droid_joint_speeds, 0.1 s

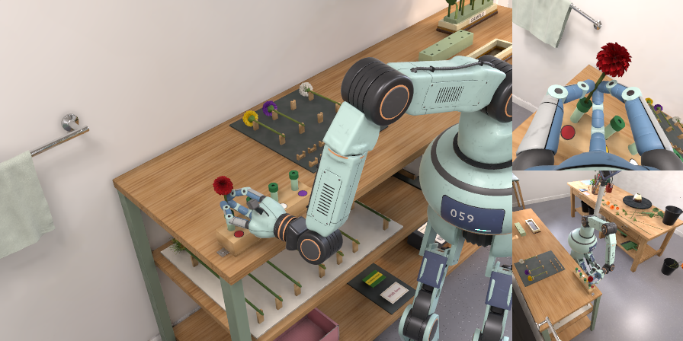R joints 28 57 100 72 -82 76, 362 -483 129, -14 -99 2, -99 14 1, 4, tips 0 -13 146, 7 4 146, -6 4 146. Torso joints 273. Base. Camera 1223 197 1001, -67 -46 -59, -51 86 -10

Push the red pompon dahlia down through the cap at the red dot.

[0.00, 0.01, -0.01, 0.00, 0.00, 0.01, 1.00, 0.000, 0.000, 0.000, 0.000, 0.000, 0.000, 0.000, 0.000, 0.000, 0.000, 0.000, 0.000, 0.00]
